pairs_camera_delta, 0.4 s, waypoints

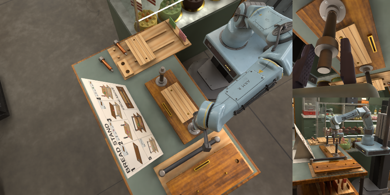R 211 117 685, 4 31 95, -96 28 -5, 41. Base. Camera 853, -5 -32 -95

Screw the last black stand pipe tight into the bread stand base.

position x=+11 y=+12 z=-5 rotation rx=-2.2 ry=-15.6 rz=-47.2 | base forward=+0 left=+0 turn_left=+0.0
